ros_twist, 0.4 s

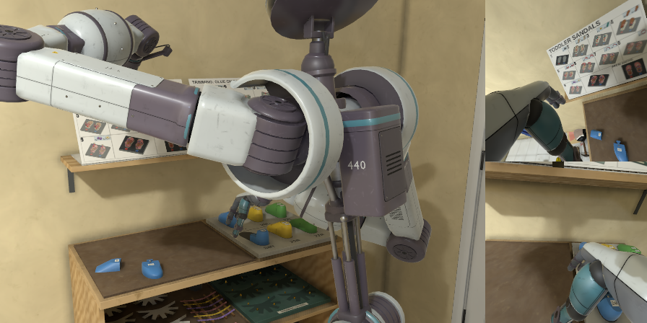R 548 -302 102, 30 36 -89, 80 -60 2, 66, tips 21 -1 153, 21 116 155, 9 54 93. L 648 67 520, 0 0 -100, -100 0 0, 119, tips 22 14 152, 30 -130 154, 6 -130 154. Camera -486 877 688, 63 -75 -22, -77 -64 0

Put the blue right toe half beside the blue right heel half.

right_twist: {linear: {x: 0.080, y: 0.237, z: 0.000}, angular: {x: 0.00, y: 0.02, z: 1.33}}
right_gripper: {position: 0.065}
right_thumb: {thumb_x: 0.000, thumb_y: 0.000, thumb_z: 0.000}
right_index: {index_x: 0.000, index_y: 0.000, index_z: 0.000}
right_middle: {middle_x: 0.000, middle_y: 0.000, middle_z: 0.000}
left_twist: {linear: {x: 0.000, y: 0.000, z: 0.000}, angular: {x: 0.00, y: 0.00, z: 0.00}}
left_gripper: {position: 0.119}
left_thumb: {thumb_x: 0.000, thumb_y: 0.000, thumb_z: 0.000}
left_index: {index_x: 0.000, index_y: 0.000, index_z: 0.000}
left_middle: {middle_x: 0.000, middle_y: 0.000, middle_z: 0.000}
